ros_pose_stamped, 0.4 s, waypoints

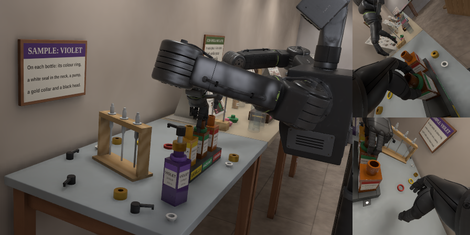R 461 -197 972, 0 0 -100, 76 65 -1, 62, tips 12 2 105, 17 76 105, 3 77 106, -10 77 102, -23 75 92. L 397 0 940, 0 -1 -100, -18 98 -1, 38, tips 13 -13 105, 20 -64 105, 6 -64 105, -8 -36 47, -18 -35 43. Base. Camera -18 1077 1249, 41 -88 -24, -89 -44 9
right_pose: {position: {x: 0.4607, y: -0.1968, z: 0.9718}, orientation: {x: -0.417, y: -0.909, z: 0.002, w: 0.002}}
right_gripper: {position: 0.0624}
right_thumb: {thumb_x: 0.0124, thumb_y: 0.0016, thumb_z: 0.1046}
right_index: {index_x: 0.0172, index_y: 0.0765, index_z: 0.1054}
right_middle: {middle_x: 0.0033, middle_y: 0.0768, middle_z: 0.1056}
right_ring: {ring_x: -0.0104, ring_y: 0.0768, ring_z: 0.1020}
right_little: {little_x: -0.0228, little_y: 0.0753, little_z: 0.0915}
left_pose: {position: {x: 0.3973, y: -0.0002, z: 0.9402}, orientation: {x: 0.092, y: -0.996, z: 0.006, w: 0.002}}
left_gripper: {position: 0.0382}
left_thumb: {thumb_x: 0.0126, thumb_y: -0.0131, thumb_z: 0.1047}
left_index: {index_x: 0.0197, index_y: -0.0639, index_z: 0.1054}
left_middle: {middle_x: 0.0060, middle_y: -0.0638, middle_z: 0.1052}
left_ring: {ring_x: -0.0085, ring_y: -0.0360, ring_z: 0.0471}
left_little: {little_x: -0.0181, little_y: -0.0351, little_z: 0.0431}
base: {forward: 0.0000, left: 0.0000, turn_left: 0.000}

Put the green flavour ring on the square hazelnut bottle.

right_pose: {position: {x: 0.4607, y: -0.1970, z: 0.9717}, orientation: {x: -0.417, y: -0.909, z: 0.003, w: 0.001}}
right_gripper: {position: 0.0625}
right_index: {index_x: 0.0172, index_y: 0.0772, index_z: 0.1054}
right_middle: {middle_x: 0.0033, middle_y: 0.0770, middle_z: 0.1056}
right_ring: {ring_x: -0.0104, ring_y: 0.0770, ring_z: 0.1020}
right_little: {little_x: -0.0236, little_y: 0.0781, little_z: 0.0903}
left_pose: {position: {x: 0.3972, y: -0.0003, z: 0.9402}, orientation: {x: 0.092, y: -0.996, z: 0.006, w: 0.002}}
left_gripper: {position: 0.0458}
left_thumb: {thumb_x: 0.0125, thumb_y: -0.0095, thumb_z: 0.1042}
left_index: {index_x: 0.0199, index_y: -0.0683, index_z: 0.1057}
left_middle: {middle_x: 0.0060, middle_y: -0.0682, middle_z: 0.1054}
left_ring: {ring_x: -0.0086, ring_y: -0.0363, ring_z: 0.0469}
left_little: {little_x: -0.0178, little_y: -0.0351, little_z: 0.0431}
base: {forward: 0.0001, left: 0.0001, turn_left: 0.000}
